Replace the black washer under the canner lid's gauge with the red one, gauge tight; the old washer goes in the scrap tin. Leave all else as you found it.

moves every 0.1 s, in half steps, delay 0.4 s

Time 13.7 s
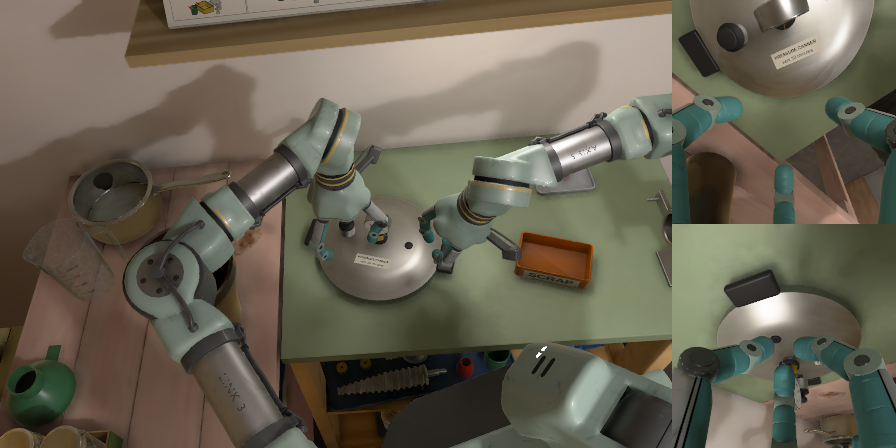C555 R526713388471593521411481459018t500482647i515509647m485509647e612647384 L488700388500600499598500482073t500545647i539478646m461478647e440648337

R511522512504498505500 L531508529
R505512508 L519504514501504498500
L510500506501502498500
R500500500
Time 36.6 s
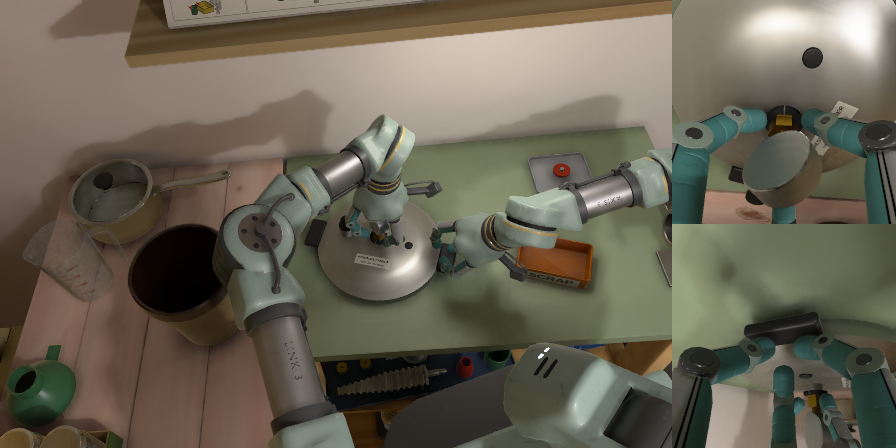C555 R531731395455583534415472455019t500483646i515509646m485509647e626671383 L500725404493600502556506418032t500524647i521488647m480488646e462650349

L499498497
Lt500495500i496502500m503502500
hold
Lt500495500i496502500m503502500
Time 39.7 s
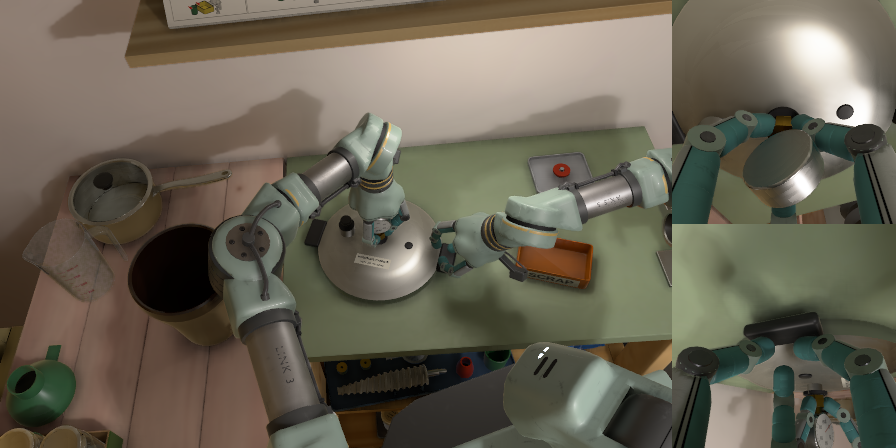C555 R531731395455583534415472455019t500483646i515509647m485509647e626671383 L501725404500600500595500532014t500515646i514492646m487492646e459656348

Rt500492504 L498496496501338498500
Ri502499501 L498496496500338500500
L498496496500338500500
L498496496500338500500
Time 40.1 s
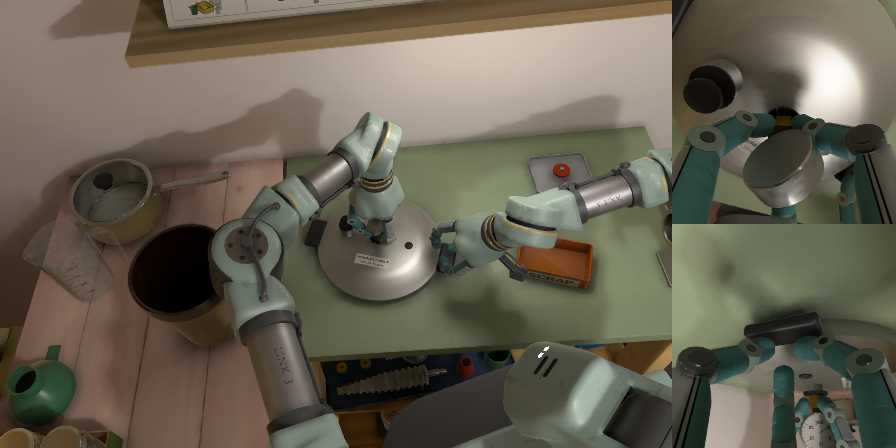C555 R531731395455583534415472455019t500483646i515509646m485509647e626671383 L501725404500600500549501587014t500515646i514492646m487492646e458657349

L498496496500336500500
L498496496502336501500e499528502
L498496496502338501500
Ri501500501 L499496494500338500500
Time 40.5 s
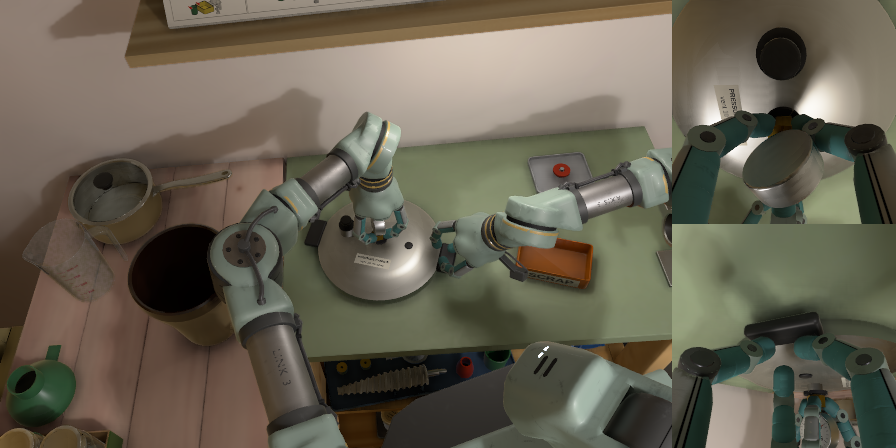C555 R531731395455583534415472455019t500483646i516509647m485509647e626671383 L501725404500600500469500595014t500515646i514492646m487492646e458660349

L499494494500338500500t500473483i466521471m532520472
L500494496500338500500t500472482i466521470m533520471
Rt500492503 L500494496500338500500t500471481i464522468m534521469
L500494496500338500500m534521468
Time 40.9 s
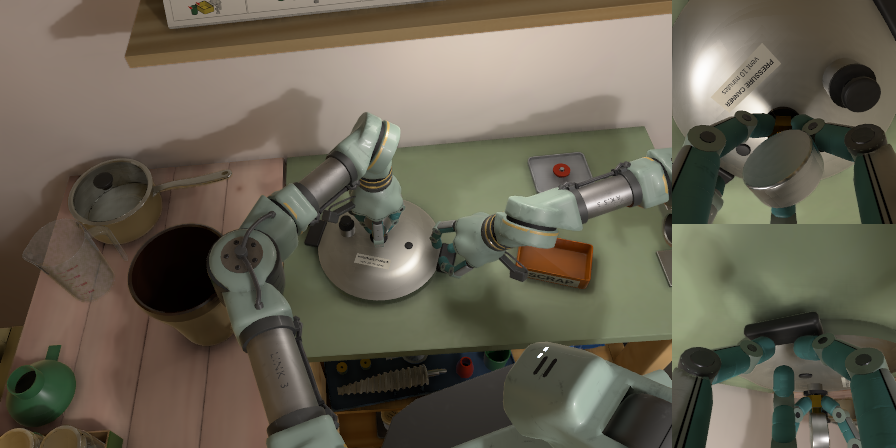C555 R531731395455583534415472455019t500483646i515509647m485509647e626671383 L500725404500600500409500540014t500514646i514492646m487492646e457663349

L500494496500344500500t500473483i466521471m532520472
L499494497500368500500t500472482i465521470m533520471
L499494497499400502500t500471480i464522467m534521468
L499494497499438502500
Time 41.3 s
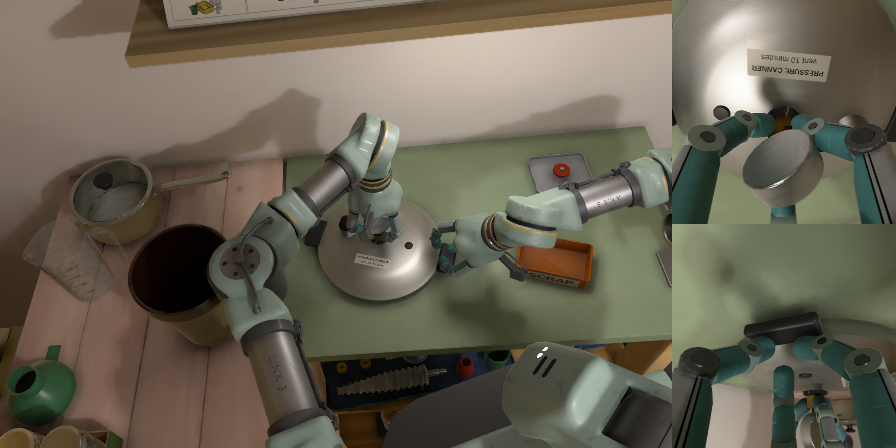C555 R531731395455583534415472455018t500483646i515509647m485509647e626671383 L500724404500600500409500459014t500514646i514492646m487492646e457667349

Lt500473483i466521471m532520472
Lt500478487i471518478m526517479
Rt500492502i502500500 Lt500475485i468520474m530519475
Lt500472482i465521469m532521470
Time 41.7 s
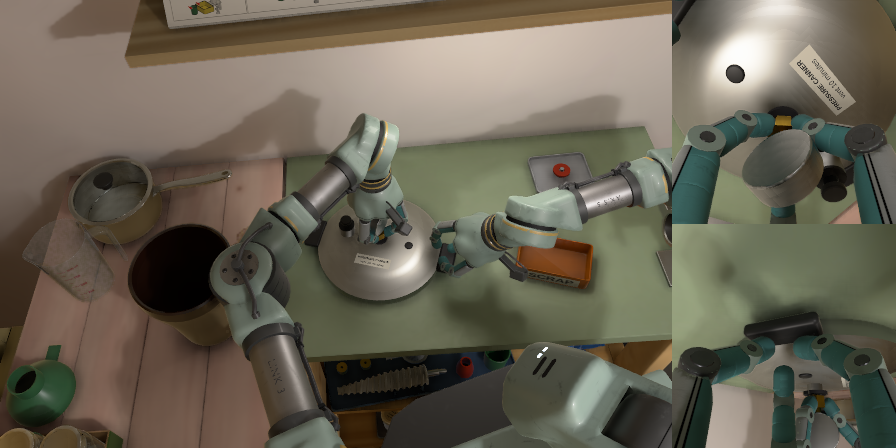C555 R531731395455583534415472455018t500483646i515509647m485509647e626671383 L500724404500600500457500410014t500514646i514492646m487492646e457671349

L499494497500500500500t500471481i464522467m534521468
Rt500492503 Lt500477486i471518477m527517478
L501494498t500492496i489507494m510507494
L501496498t500501500i501500500m499500500
Lt500502500i502499500m498499500
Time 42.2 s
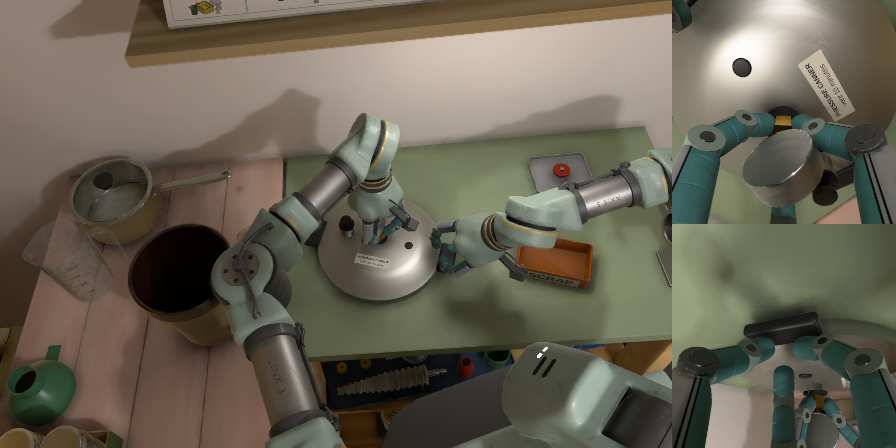C555 R531731395455583534415472455019t500483646i515509646m485509647e626671383 L500724404500600500462500408014t500515646i514492646m487492646e457671349

Lt500503500i502498500m498498500
Lt500503500i503498500m497498500
Lt500506500i504498500m495497500
Lt500504500m496498500
Rt500493504 Lt500503500
hold
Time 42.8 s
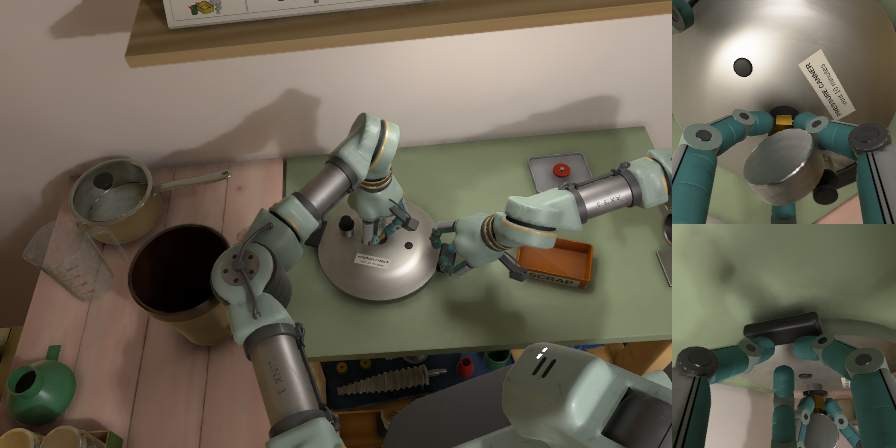C555 R531731395455583534415472455019t500483646i515509646m485509647e626671383 L500724404500600500462500408021t500518646i516490647m484490646e457671349

Ri501501501
hold
L499500497500502500500
L499498497502516501500
Ri501500501 L501498498501538503500
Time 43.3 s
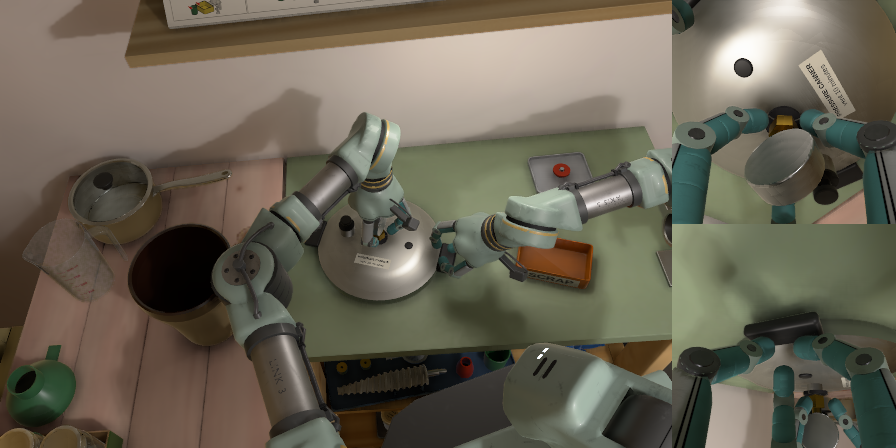C555 R531731395455583534415472455019t500484647i516509647m485509647e626671383 L501724404500600500462500408030t500523646i520489647m480488646e458671349

L501498498500576507500
L501498498499610509500e511480505
Rt500492502 L501498498497638512500
L501498498496652514500
L499498497494658513500
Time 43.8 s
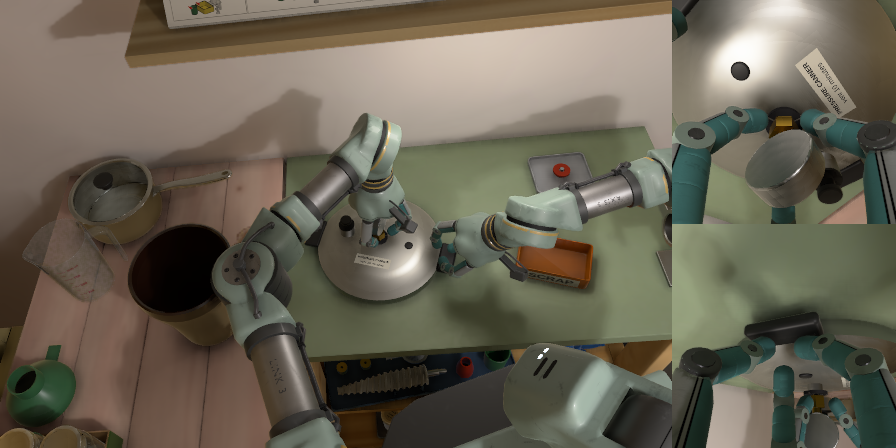C555 R531731395455583534415472455019t500483647i515509647m485509647e626671383 L501724404499600500449500414030t500523646i520489647m480488646e458670349

L499498497491660511500
Ri502500500 L499498497489660507500
L499498497487662506500
L501498498487662506500
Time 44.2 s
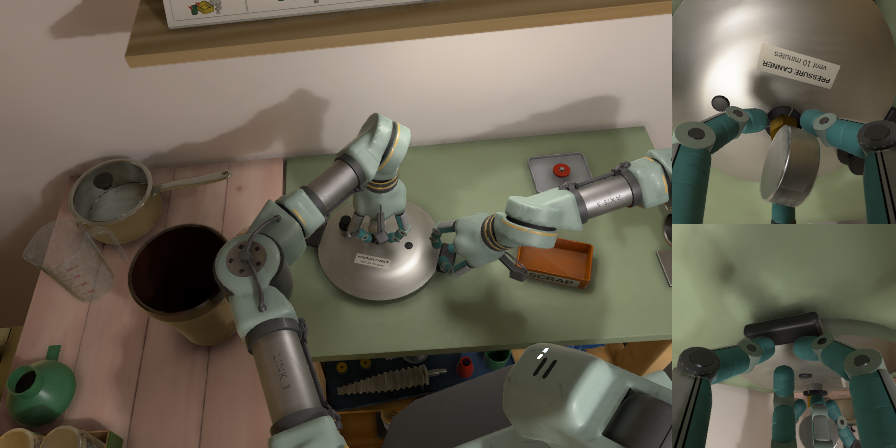C555 R531731395455583534415472455018t500483646i515509647m485509647e626671383 L501724404493600502408495461030t500523646i520489647m480488646e459667349

L499498497485662505500
L499496497485660505500
L499496497485660505500
L498496499486660503500
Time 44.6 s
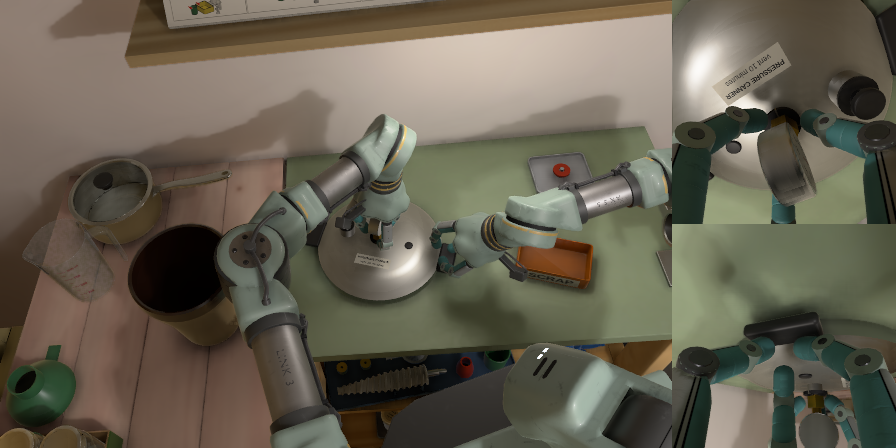C555 R531731395455583534415472455019t500483646i515509647m485509647e626671383 L501724404491600503410491542030t500523646i520489647m480488646e460661349

L499498497486662503500
L498498499485662505500
L499498497485662505500
Rt500492504 L499498497485660505500
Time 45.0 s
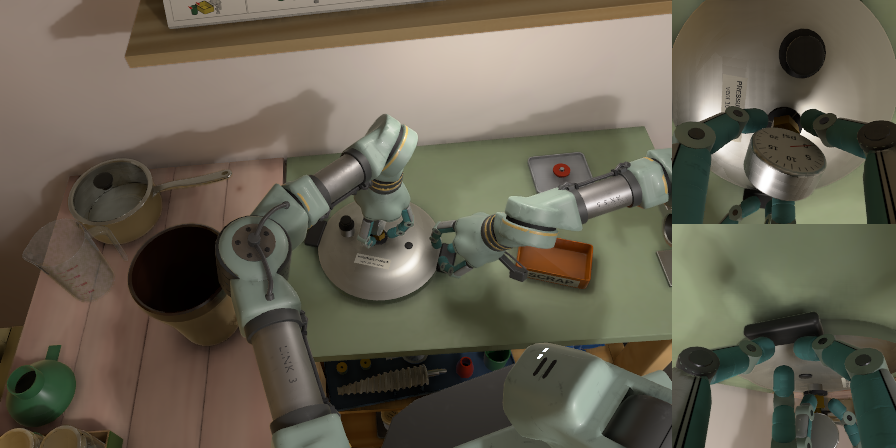C555 R531731395455583534415472455019t500483646i515509646m485509647e626671383 L501724404490600503470495595030t500523646i520489647m480488646e461657349

L499498497485660505500e506494501
L499498497485660502500
Rt500492503i502500501 L498498499486662500500
Ri501500500 L498498499485662498500
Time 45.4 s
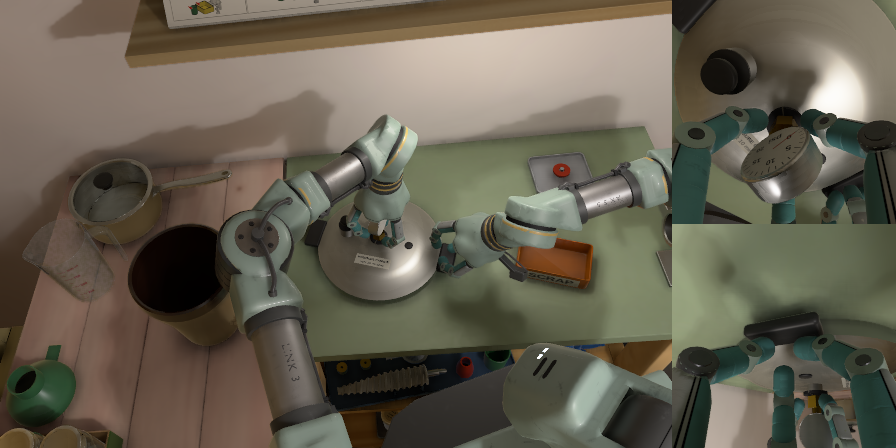C555 R531731395455583534415472455019t500483646i515509646m485509647e626671383 L501724404491600503550502586030t500523646i520489647m480488646e462654349

L497498501487662494500
L497498498488660493500
Ri500500501 L497498501490656489500
L497498498492630490500
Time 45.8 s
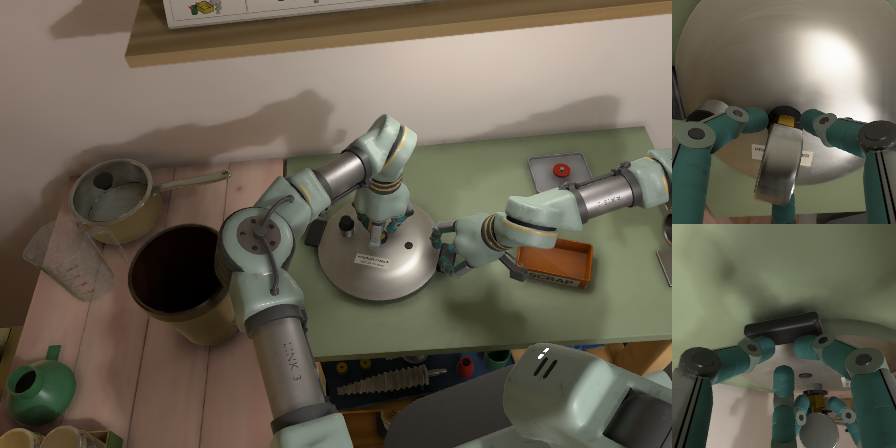C555 R531731395455583534415472455019t500483647i516509647m485509647e626671383 L501724404492600503597508521030t500523646i520489647m480488646e462652349

L498498499495600492500
L498498499498560496500
Ri501500500 L498498499499532497500
hold
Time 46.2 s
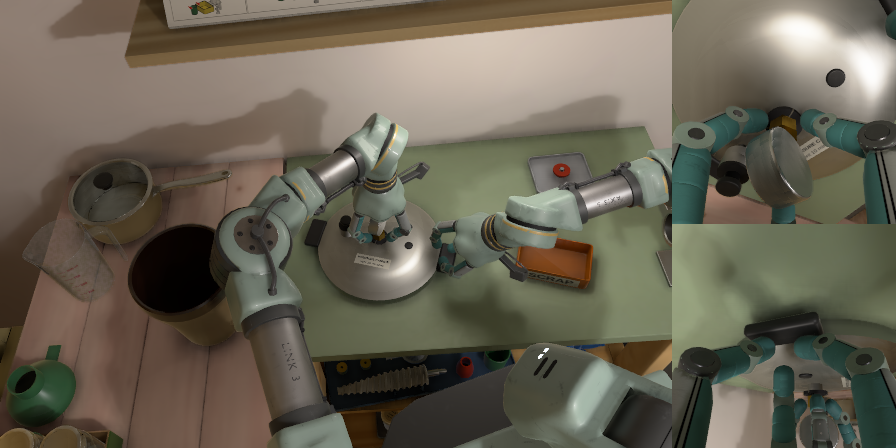C555 R531731395455583534415472455019t500483646i515509647m485509647e626671383 L501724404497600501582503443030t500523646i520489647m480488646e461651348

Lt500496500i496502500m503502500
Lt500495500i495503500
L499498497m503503500
Lt500495500i495503499m503503500
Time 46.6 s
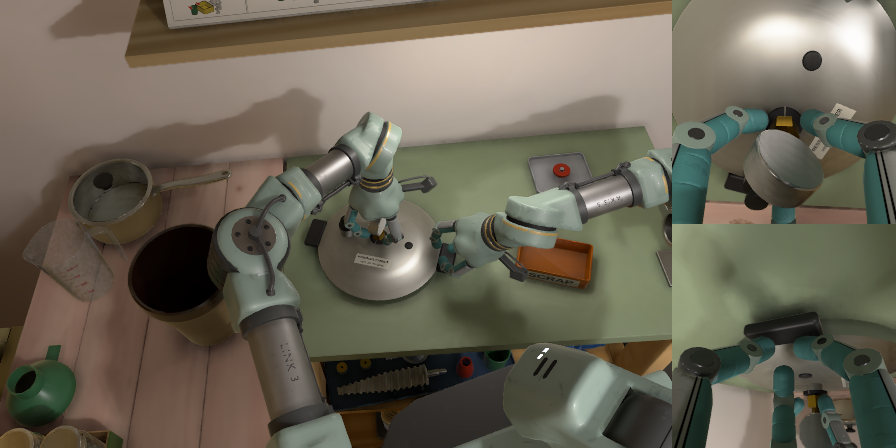C555 R531731395455583534415472455018t500483646i515509647m485509647e626671383 L501724404500600500557500418030t500523646i520489647m480488646e460651348

Rt500492502 Lt500495500i495503499m503502500
Li495503500m504502500
Lt500499499i498501499m501500499
Rt500492503 Lt500487493i484509490m515509491
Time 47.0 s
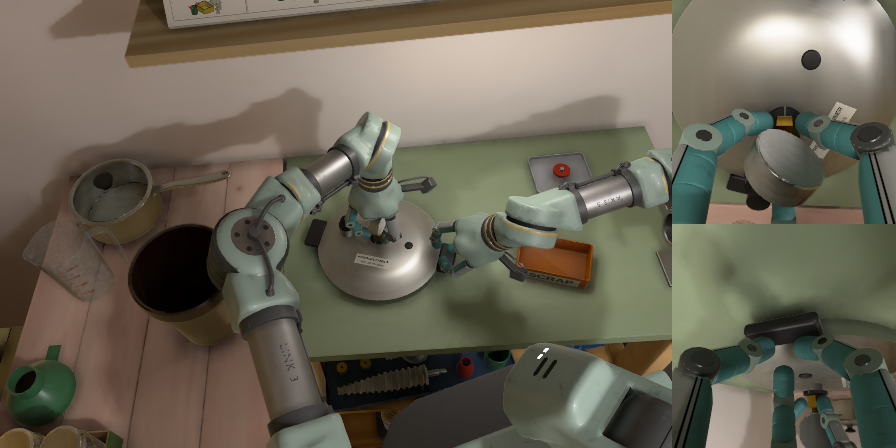C555 R531731395455583534415472455018t500483646i515509647m485509647e626671383 L501724404500600500557500418020t500518646i515491647m483491646e460651348

Lt500476485i471517477m528516479
Lt500469479i464521466m536521469
Lt500472482i466519471m533519473
Ri502500500 Lt500478487i473516479m526515481
L499496497500496500500t500479489i474515481m525514483
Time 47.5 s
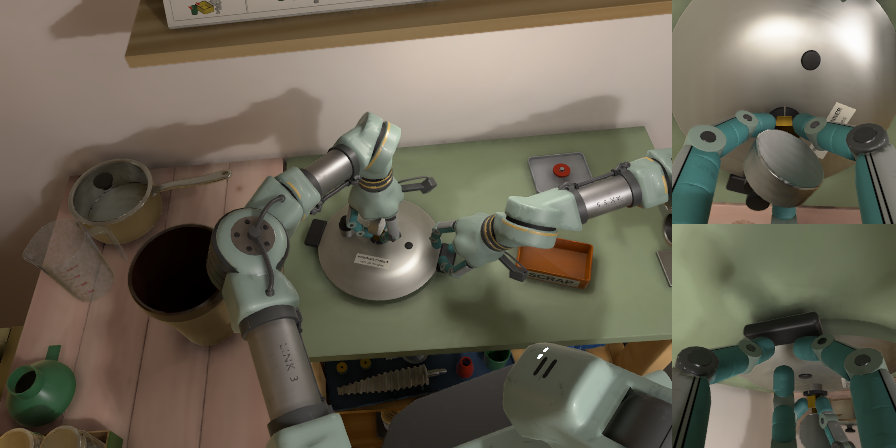C555 R531731395455583534415472455018t500483646i515509646m485509647e626671383 L501725404500600500557500418015t500516646i513493646m486492645e460651348

L499496497500484500500t500479488
L499496497500462500500
Rt500493504 L499496497500426500500
Ri501500501 L499496497500388500500
L499496497500362500500
L499496497500346500500
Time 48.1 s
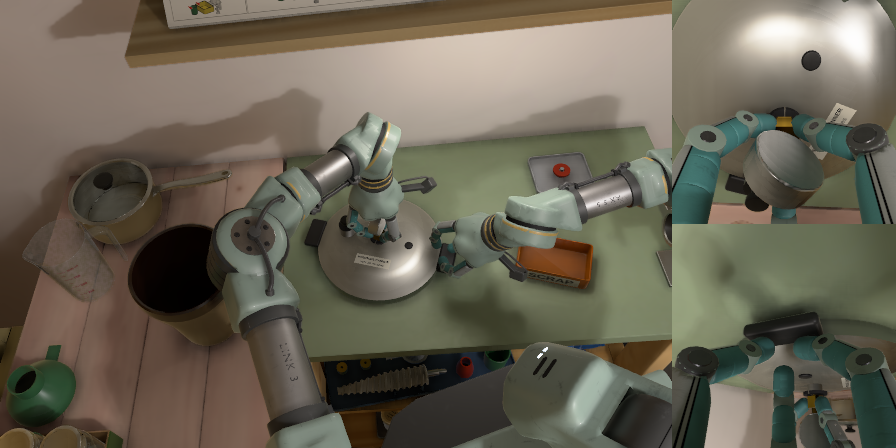C555 R531731395455583534415472455019t500483646i515509646m485509647e626671383 L501725404500600500558500419015t500515646i513493646m486492645e460651348

Rt500492503 L499496497500342500500i472514480m524516482
L499496497500338500500
L499496497500338500500e498520503
L499496497500338500500
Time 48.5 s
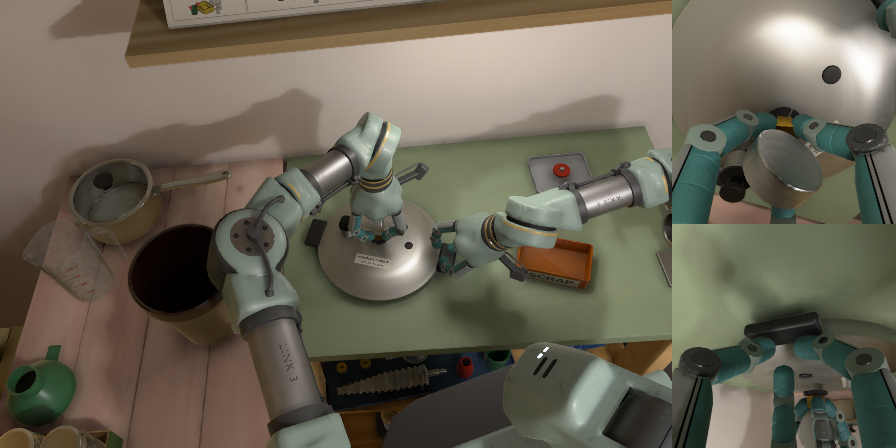C555 R531731395455583534415472456019t500483647i516509647m485509647e626671383 L501725404500600500588500453015t500515646i514493646m487491645e460652348

L499496497500338500500
L499496497500338500500t500476486i469516476m527518479
L499496497500338500500t500479488i472514480m524516483
L499496497500338500500
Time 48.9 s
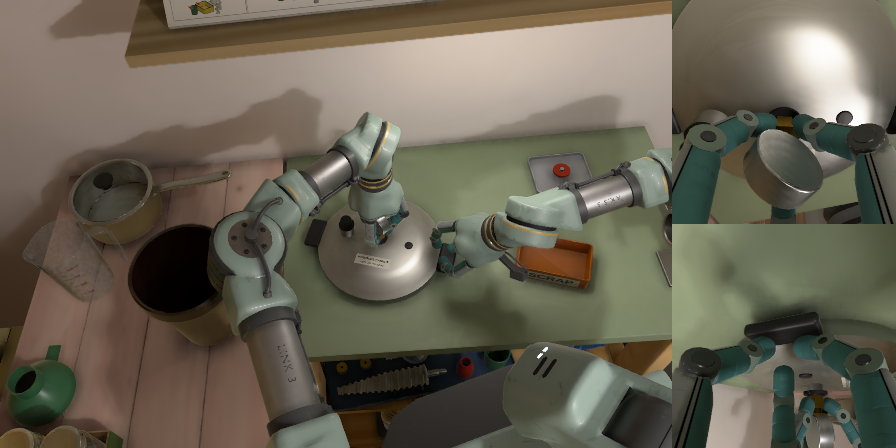C555 R531731395455583534415472455019t500483647i515509647m485509647e626671383 L501724404500600500591500542015t500515646i514493646m487492645e459654348

L501496498500338500500
Ri500501500 L501496498500338500500
L501496498500336500500t500476486i469516476m527518479
Rt500492502 L501496498500336500500t500473483i466518472m530520475
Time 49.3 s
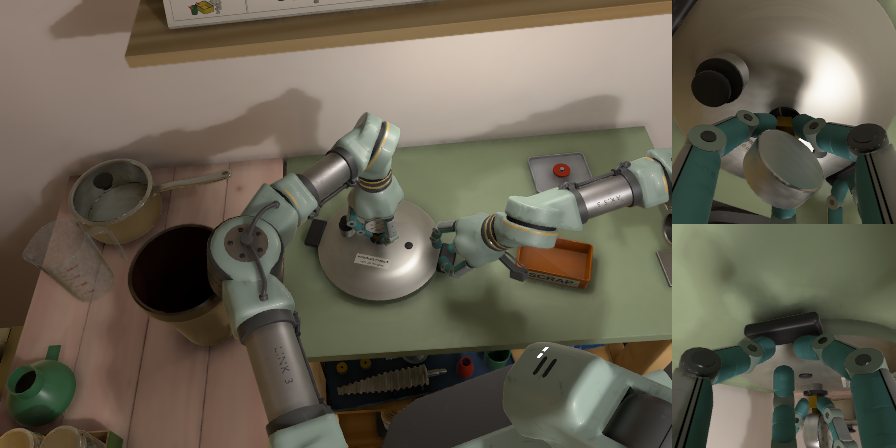C555 R531731395455583534415472455019t500483647i515509647m485509647e626671383 L500724404500600500540500592014t500515646i513493646m487492645e458656348

L501494498500338500500t500471480i464519468m533521471
Ri500499500 L501494498500338500500
Rt500492503 L501494498500338500500
L501494498500338500500t500471481e504530505
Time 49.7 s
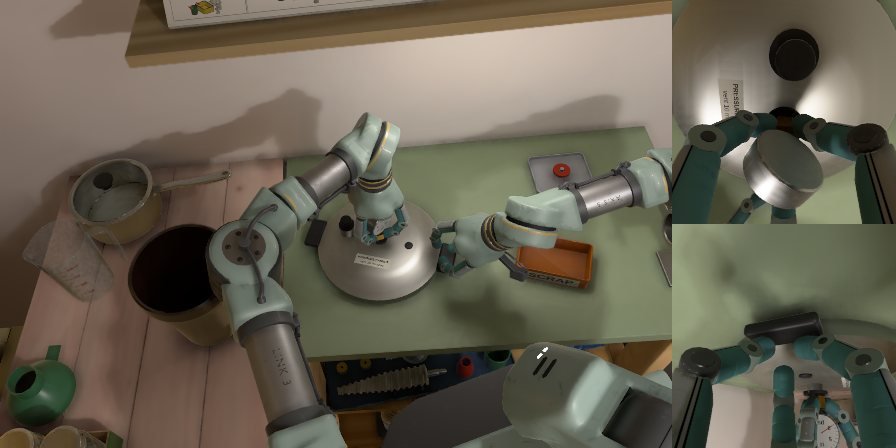C555 R531731395455583534415472456019t500483647i515509647m485509647e626671383 L500724404500600500449500586014t500515646i513493646m487492645e458658348

L501494498500338500500
L501494498500338500500
L501494498500338500500
L501494498500344500500
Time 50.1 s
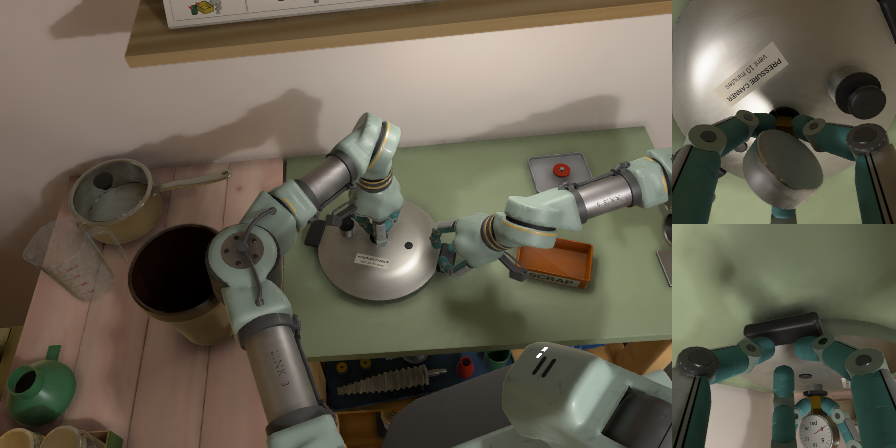C555 R531731395455583534415472455019t500483646i515509646m485509647e626671383 L500724404500600500402500520014t500515645i513493646m487492645e457661349

L500494500500368500500
L498494499500400500500
L498494499500438500500
hold
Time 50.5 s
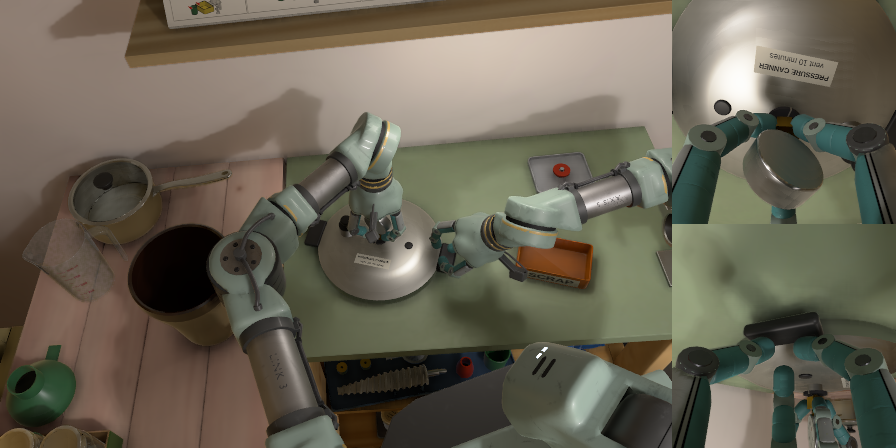C555 R531731395455583534415472455019t500483646i515509646m485509647e626671383 L501724404500600500413500450014t500515645i513493646m487492645e457665349

Lm532522471
Rt500492504i501499501
hold
hold
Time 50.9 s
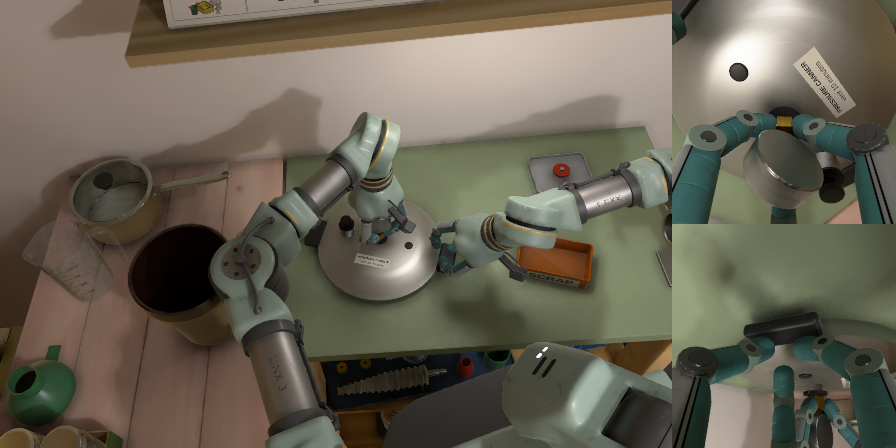C555 R531731395455583534415472455019t500483646i515509646m485509647e626671383 L501724404500600500457500410014t500515645i513493646m487492645e457667349

Lt500477487i470515478m526518480
L501494498t500492496i489506494m510507495
Ri502500500 Lt500501500i501500500m499500500
Rt500492503 Lt500502500i502499500m498499500
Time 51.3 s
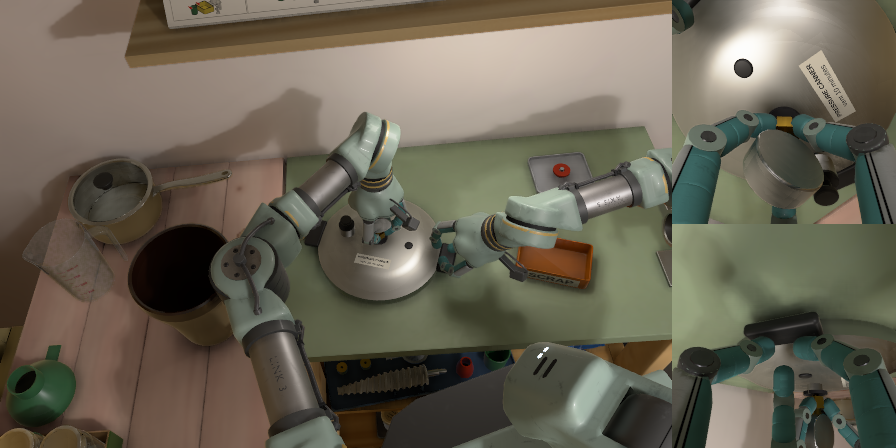C555 R531731395455583534415472455018t500483647i515509647m485509647e626671383 L501724404500600500462500408014t500515646i513493646m487492645e457668349

Lt500502500i502498500m498498500
Lt500503499i503498499m497498499
L499498497t500504500i504497500m496498500
Ri501500500 Lt500504500
hold
Lm499499501
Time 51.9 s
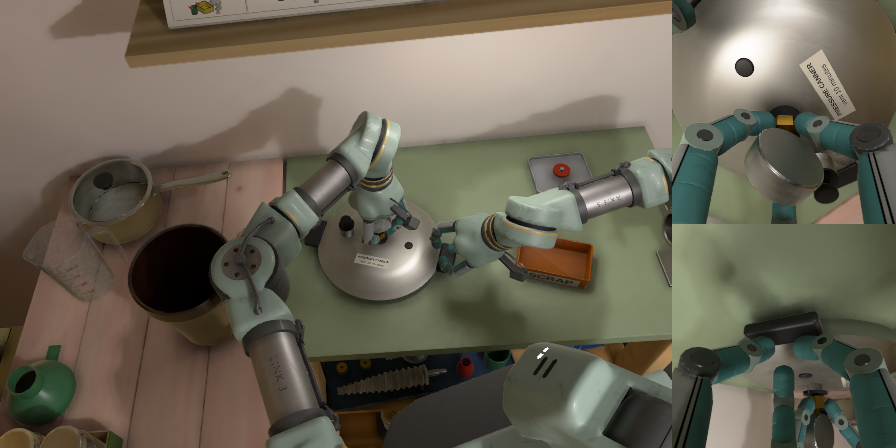C555 R531731395455583534415472455019t500483647i515509647m485509647e626671383 L501724404500600500462500407020t500519646i516492646m484491646e458667349

L499500497500502500500m499499501
Rt500492502 L499500497502516501500
L501500498501536503500i501499500
L501498498501574506500
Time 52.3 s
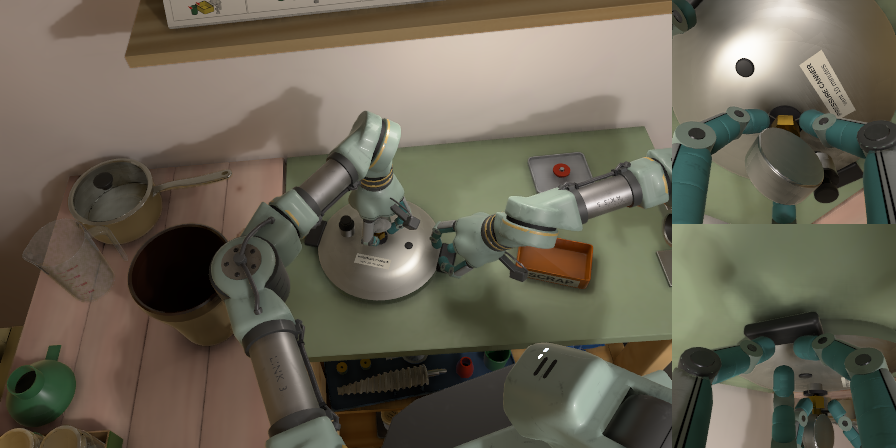C555 R531731395455583534415472455019t500483647i515509647m485509647e626671383 L501724404500600500462500407029t500523646i520489646m480489646e458667349

L501498498499610509500
L501498498498638511500
L501498498497652512500
L501498498495658511500
L502496497492660509500
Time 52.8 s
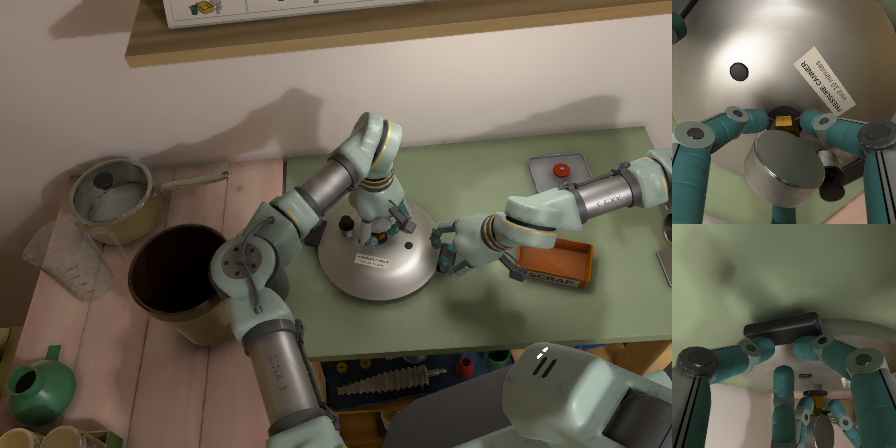C555 R531731395455583534415472455019t500483646i515508646m485509647e626671383 L501724404498600500444499417030t500523646i520488646m480488647e458666349

Rt500493504 L500498496490660508500
L499496497489660507500
Ri501501501 L499498497488660504500
L498498499486662503500t500500501
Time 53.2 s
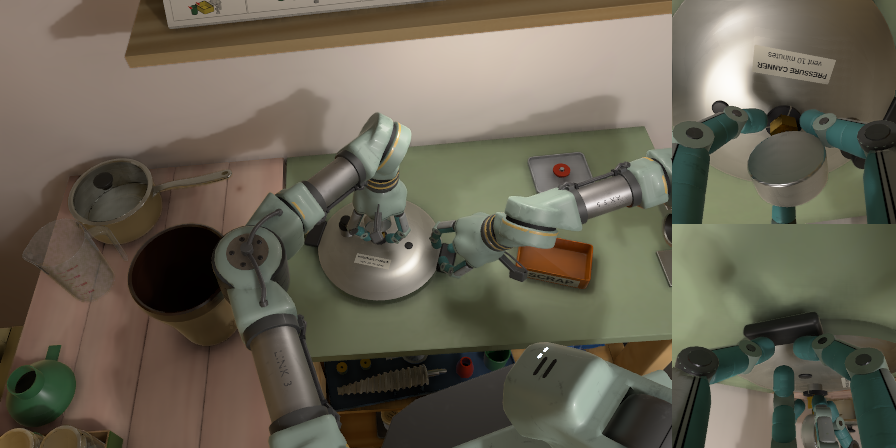C555 R531731395455583534415472455019t500483646i515508646m485509647e626671383 L501724404494600502405494470031t500523646i521488646m480488647e459662349

Rt500492503 L498498499486662503500
Ri499500500 L498498499486662503500
Ri500499500 L498498499488660504500
L499498497488660504500
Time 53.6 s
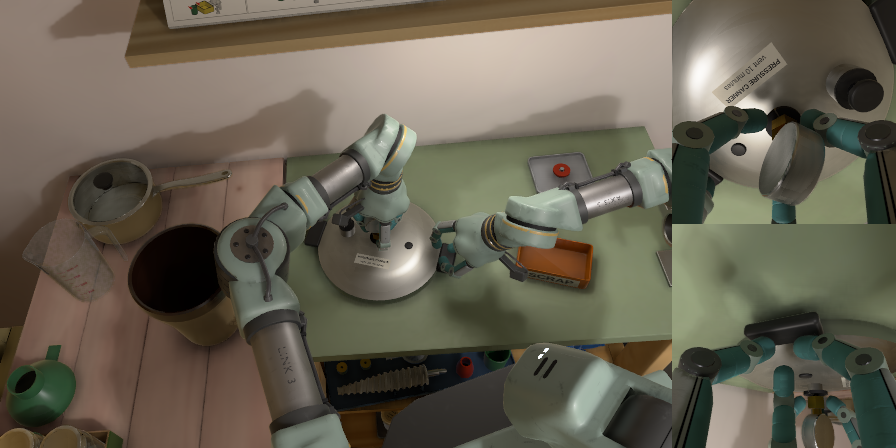C555 R531731395455583534415472455019t500483647i516509647m485509647e626671383 L501724404491600503414491550031t500523646i521488646m480488647e460657349

L499498497488660504500
L499496497486662503500
Rt500492502 L499498497486662503500
L498498499486662503500
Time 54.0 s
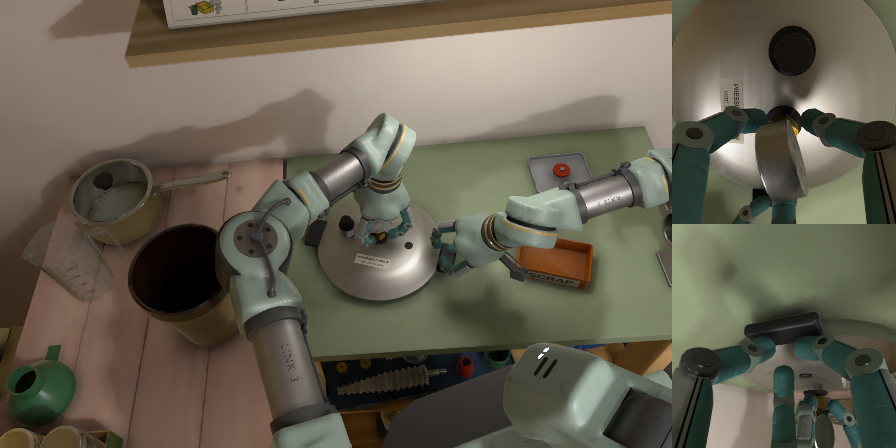C555 R531731395455583534415472455018t500484647i515509647m485509647e626671383 L501724404492600502479496598031t500524647i521488646m480488647e461654349

Ri500501500 L498498499486662503500
Rt500492503 L498498499487662502500
L499498497488662497500
Ri501500500 L498498499489662495500
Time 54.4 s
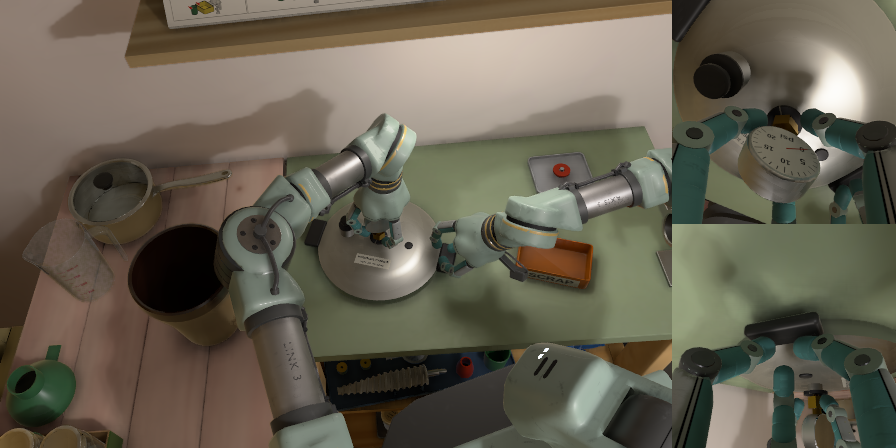C555 R531731395455583534415472455018t500483646i515509647m485509647e626671383 L501724404492600502558503581031t500524647i521488646m480488647e462651349

L497498498491660492500
L497498498491654492500
L497498498494628491500
L498496499495596492500
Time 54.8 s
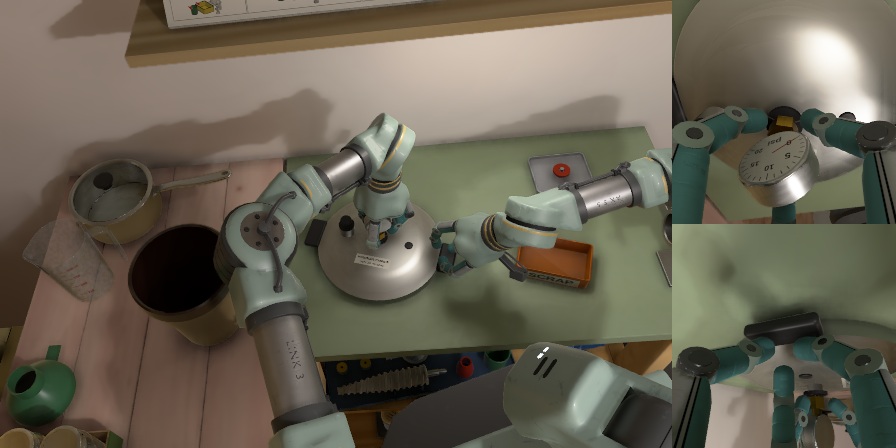C555 R531731395455583534415472455018t500483646i515509647m485509647e626671383 L501724404493600502600507501031t500524647i521488646m480488647e463649349

L498498499498558496500
L498498499499530497500
L499498497
Rt500492504 Lt500495499i497502500m504502500
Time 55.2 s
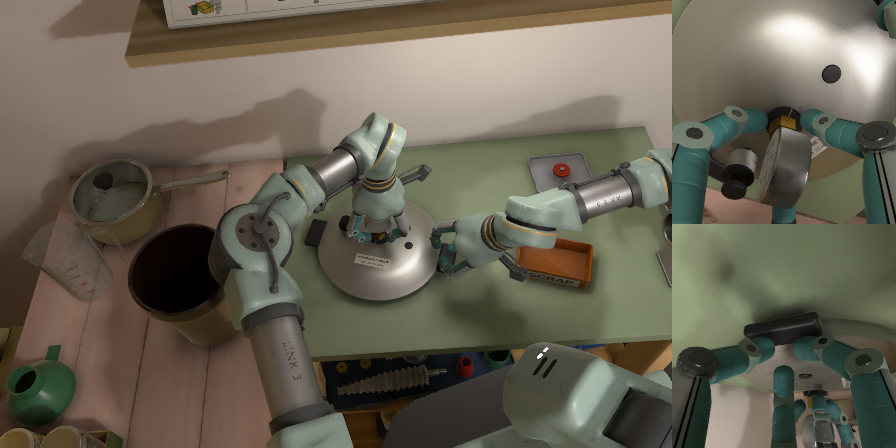C555 R531731395455583534415472455019t500483646i515509646m485509647e626671383 L501724404498600501578502437031t500524647i521488646m480488647e461649348

Lt500494499i496502500m504503500
Lt500494500m504503500
Lt500495500i496502500m505503500
Lt500496500i496502500m505503500
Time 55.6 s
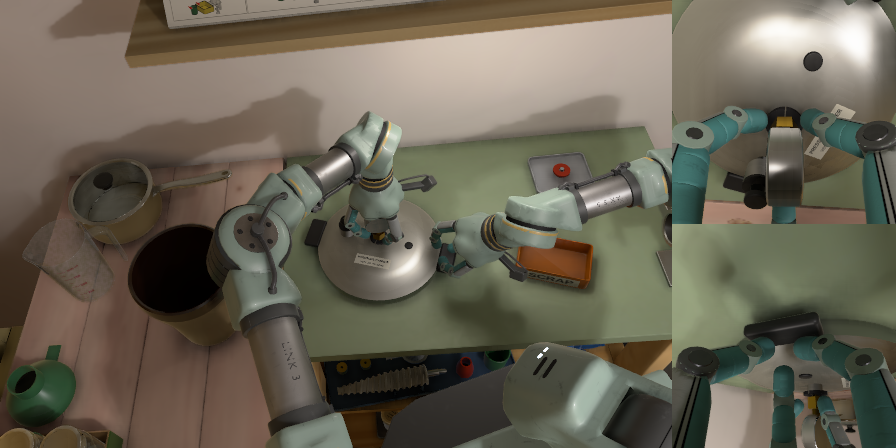C555 R531731395455583534415472455019t500483646i515509646m485509647e626671383 L501724404500600500559500420031t500524647i521488646m480488647e461649348

Lt500499500i496502500m501500500
Li496502500m500500499
Lt500492497i492505496m510506495
Lt500481490i479512486m525514485
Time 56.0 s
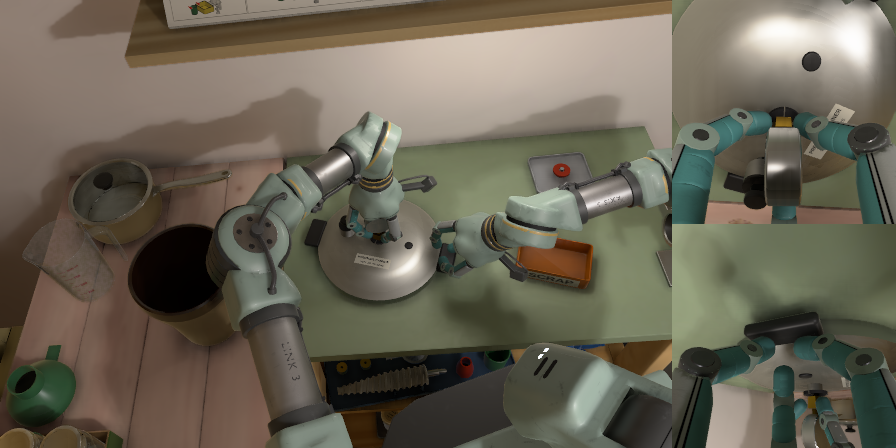C555 R531731395455583534415472455019t500483647i515509646m485509647e626671383 L501724404500600500559500419020t500517647i516491646m484491647e461649348

Rt500491503 Lt500476485i473516479m531518478
Lt500477486i474515480m529517479
Li474515481
L498496499500498500500t500478487
L498496499500486500500
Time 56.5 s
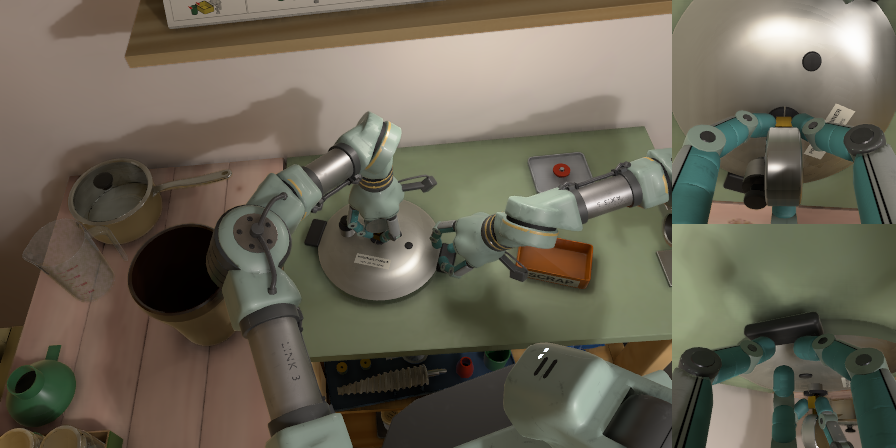C555 R531731395455583534415472455019t500483647i515509646m485509647e626671383 L501724404500600500559500419015t500515646i513492646m486492646e461649348

L498496499500466500500
L498496499500428500500
L498496499500390500500e499512502
L498496499500362500500
Rt500491502 L498496499500346500500
L498496499500340500500
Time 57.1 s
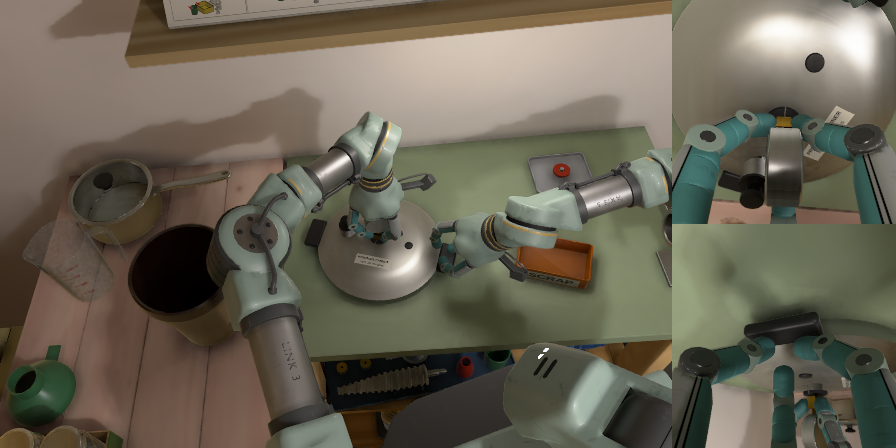C555 R531731395455583534415472455019t500483646i515509646m485509647e626671383 L501724404500600500566500425014t500515646i514493646m486491646e461649348

L499496497500338500500
Rt500492503 L499496497502338501500i473513481m527518480
Rt500498501i497498499m503498498 L499496497502338501500
Rt500504499i493496497m508495496 L499496497500338500500
